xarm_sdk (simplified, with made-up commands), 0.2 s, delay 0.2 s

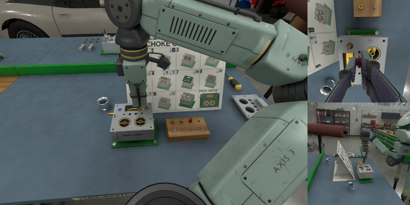R 524 128 1024, 0 -1 -100, -96 -28 0, 9. Base. Head 13 45. Camera 235 18 1316, 69 15 -70, 22 -98 0
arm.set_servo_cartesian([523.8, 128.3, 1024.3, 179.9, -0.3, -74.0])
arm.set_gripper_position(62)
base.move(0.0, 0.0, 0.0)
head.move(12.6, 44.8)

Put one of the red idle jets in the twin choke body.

arm.set_servo_cartesian([524.0, 128.3, 1010.0, 180.0, 0.0, -73.9])
arm.set_gripper_position(57)
base.move(0.1, -0.1, 0.0)
